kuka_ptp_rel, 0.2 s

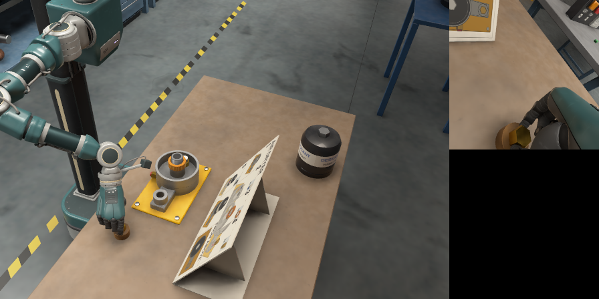R joints 90 91 -119 110 -141 66 -78, 405 -508 39, -1 0 -100, 46 -89 -1, 12, tips 15 28 124, 15 65 125, 6 44 69, -10 41 62, -21 40 56. Torso joints 653. Base. Camera 875 -1130 1053, -20 71 -68, 95 32 6

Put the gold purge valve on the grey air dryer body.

PTP_REL {A1 1.25, A2 1.48, A3 2.38, A4 1.68, A5 1.68, A6 2.61, A7 -2.77}
GRIP(0.0)
SET_thumb({thumb_x 0.5, thumb_y 3.1, thumb_z -1.0})
SET_index({index_x 0.7, index_y -2.5, index_z -0.8})
SET_ring({ring_x 0.1, ring_y 0.7, ring_z -1.5})
SET_little({little_x 0.0, little_y 0.5, little_z -1.2})
